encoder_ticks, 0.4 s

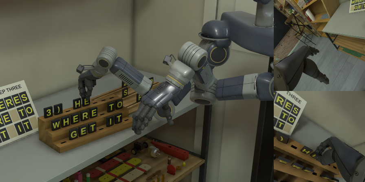R joints 15 45 6 85 -38 -100 40, 524 -465 142, 2 -7 -100, 24 -97 8, 4, tips 15 36 124, 24 54 125, 6 56 125, -10 43 56, -22 41 51. L joints -56 76 53 104 -60 -98 -32, 505 115 261, 0 0 -100, -100 0 0, 96, tips 15 12 123, 21 -106 124, 4 -106 125, -13 -107 122, -28 -104 102. Torso joints 562. Base. Camera 1078 1220 843, -40 -85 -36, -91 42 2
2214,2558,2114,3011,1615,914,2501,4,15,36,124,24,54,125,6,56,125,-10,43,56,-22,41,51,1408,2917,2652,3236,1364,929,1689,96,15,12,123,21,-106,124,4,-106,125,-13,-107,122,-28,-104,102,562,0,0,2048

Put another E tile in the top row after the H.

2214,2566,2113,3012,1614,906,2495,15,15,29,124,24,62,125,6,63,125,-10,42,58,-21,41,52,1408,2917,2652,3236,1363,929,1688,96,15,12,123,21,-106,124,4,-106,125,-13,-107,122,-28,-104,102,562,0,0,2048
